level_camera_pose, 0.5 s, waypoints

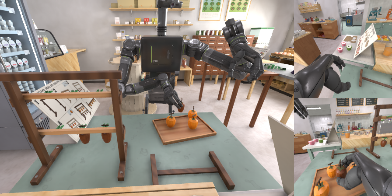R 194 376 697, 59 68 -44, -37 -25 -89, 32, tips 15 22 124, 24 70 125, 6 69 125, -10 42 56, -22 42 51. L 366 150 516, -38 86 -33, -65 0 76, 51, tips 15 -14 125, 24 -80 125, 6 -80 126, -10 -40 66, -21 -39 59. Base. Camera 491, 0 43 90, 100 1 0
R548594424559568456463475411032t500500500i500500500m500500500r500500500l500500500 L591538379462586467435500576051t500500500i500500500m500500500r500500500l500500500 B500500500

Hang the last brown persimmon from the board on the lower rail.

R524585416550561438446466423017t502515496i499493499m500494498l500500501 L591537379462586467435500576052
